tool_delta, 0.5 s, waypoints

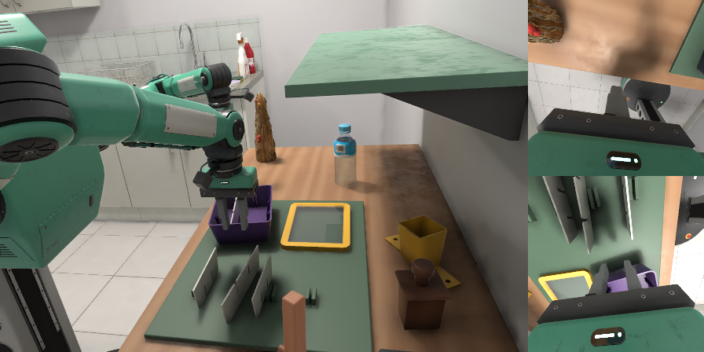R -102 415 702, 1 100 0, -98 1 20, 30. L -157 388 1144, 1 100 -1, -20 -1 -98, 0. Base. Camera 514, -4 41 91, 100 10 0

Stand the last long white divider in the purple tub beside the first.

R612465515500501516500 L500500500 B500500500
